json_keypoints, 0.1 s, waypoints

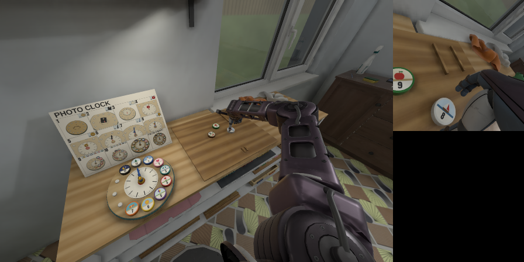R 537 -523 53, -1 0 -100, 52 -85 0, 63, tips 12 1 104, 20 77 106, 6 77 105, -8 34 55, -18 33 50. Base. Camera 123 -45 555, 64 -37 -67, -50 -87 0
{"arm": {"points": [538.0, -523.1, 173.4, 515.6, -487.3, 53.6, 558.9, -558.4, 53.2], "thumb": [12.4, 1.1, 104.4], "index": [19.7, 77.2, 105.7], "middle": [5.6, 76.8, 105.4], "ring": [-7.9, 33.8, 55.5], "little": [-17.5, 32.9, 50.2]}, "base": [0.0, 0.0, 0.000]}

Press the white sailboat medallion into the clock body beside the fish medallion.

{"arm": {"points": [538.4, -522.4, 173.6, 516.4, -487.6, 53.5, 559.3, -558.3, 53.7], "index": [19.7, 76.6, 105.6], "middle": [5.6, 76.9, 105.4], "ring": [-8.0, 33.4, 54.7], "little": [-17.3, 32.9, 50.3]}, "base": [0.1, 0.4, 0.000]}
